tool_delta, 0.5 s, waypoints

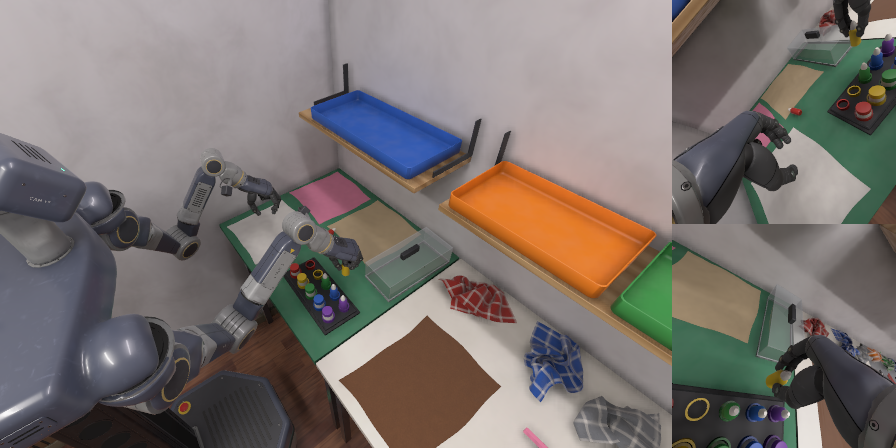R -19 782 633, 0 100 0, 96 0 27, 17, tips 15 31 124, 24 63 126, 6 63 125, -10 43 56, -22 42 51. L -278 743 847, 0 100 -1, -97 0 -25, 33, tips 15 -22 124, 24 -70 125, 6 -70 125, -10 -40 66, -21 -39 60. Base. Camera 915, -4 69 72, 100 6 0

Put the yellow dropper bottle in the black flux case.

R543458500500500436486t502512497i499494498m500496498r500500500l501500500 L500500500500500500501i500500500m500500500l500500500
